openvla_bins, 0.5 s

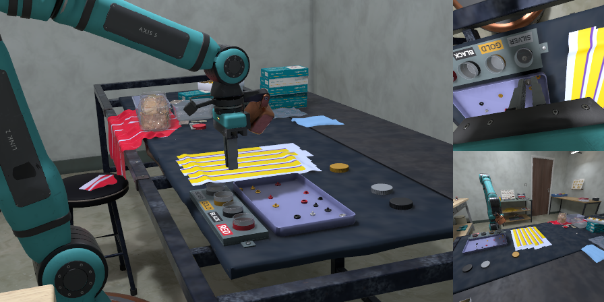R 12 27 1322, 6 96 27, -28 -25 93, 13. Camera 464, -5 -96 -27

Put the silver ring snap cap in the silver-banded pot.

109 152 127 128 128 128 0
